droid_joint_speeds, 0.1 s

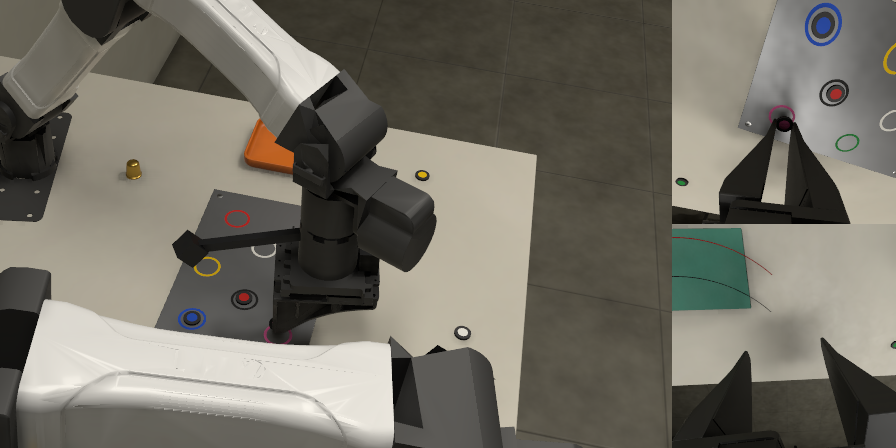R joints -1 28 69 86 87 0, 399 -295 128, -4 6 -100, 2 100 6, 75. L joints 35 37 76 66 91 35, 369 53 27, 1 0 -100, 1 100 0, 17. Camera 359 -603 804, 6 71 -70, 100 -1 8

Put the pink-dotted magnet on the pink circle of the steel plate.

[0.00, 0.00, 0.00, 0.00, 0.00, 0.00, 0.00, 0.00, 0.05, 0.00, -0.06, 0.00, 0.01, 0.82]
